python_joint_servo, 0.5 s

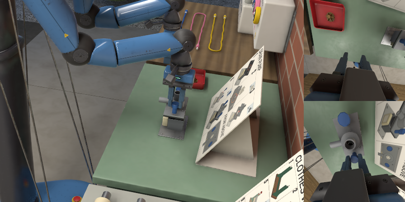R joints -32 22 76 0 -98 -61, 499 41 972, 0 0 -100, 100 5 0, 25. L joints 16 -1 112 0 -110 -11, 407 305 997, 0 -1 -100, 8 -100 1, 40. Torso joints 845. Base. Camera 684 -1128 1717, -19 82 -53, 96 27 8
right.servo_j([-0.551, 0.391, 1.320, -0.002, -1.717, -1.069])
right.gripper.move(0.025)
left.servo_j([0.273, -0.025, 1.948, 0.007, -1.924, -0.191])
left.gripper.move(0.040)
torso.move(0.845)
base.move(0.000, 0.000, 0.000)

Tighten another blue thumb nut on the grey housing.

right.servo_j([-0.547, 0.391, 1.320, 0.004, -1.715, 0.110])
right.gripper.move(0.016)
